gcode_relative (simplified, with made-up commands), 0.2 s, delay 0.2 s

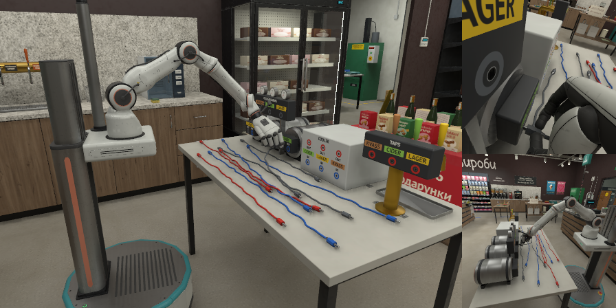R 816 -16 865, 37 5 -93, 12 -99 -1, 2, tips 26 47 156, 26 76 158, 9 64 88, -14 61 79, -31 59 72. Base. Camera 127 -1452 1362, 27 91 -32, 96 -29 -1

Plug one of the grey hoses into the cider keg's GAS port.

M100 (thumb) -2.5 -18.5 9.0
M100 (index) -3.4 17.0 10.5
